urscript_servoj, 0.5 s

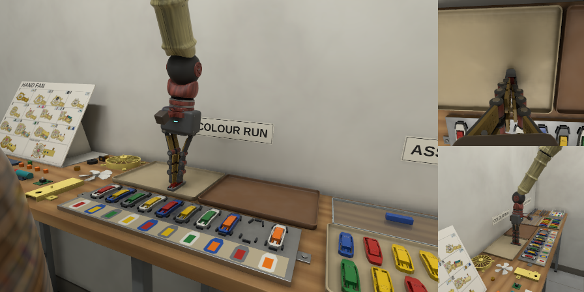R joints -7 36 32 82 8 29 -2, 626 90 37, 1 7 -100, 3 -100 -7, 1. Torso joints 292. Base. Camera 85 -257 267, 90 38 -22, 40 -92 4
servoj([-0.1196, 0.6198, 0.5594, 1.4396, 0.1358, 0.5079, -0.0297])
rq_move(253)
set_torso([0.292])
set_base([0.000, 0.000, 0.0000])

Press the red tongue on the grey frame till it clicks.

servoj([-0.1162, 0.6558, 0.5743, 1.4259, 0.1505, 0.4862, -0.0484])
rq_move(254)
set_torso([0.291])
set_base([0.000, 0.000, 0.0002])
